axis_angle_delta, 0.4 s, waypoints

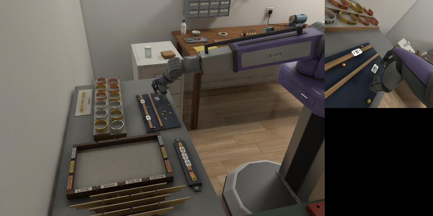R 678 -191 26, 2 -2 -100, 39 -92 3, 18, tips 17 22 104, 17 74 105, 6 36 87, -9 31 78, -19 33 70. Base. Camera 808 822 652, -12 -82 -56, -99 15 -1

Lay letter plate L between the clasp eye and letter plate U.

position: 0.1 -0.9 -1.1; rotation: -0.19 0.02 -0.98 4.4; gripper: 1.8; thumb: 0.0 0.0 0.0; index: 0.0 0.0 0.0; middle: 0.0 0.0 -0.1; ring: 0.0 0.0 0.0; little: 0.0 0.0 0.0
base: 0.0 0.0 0.0
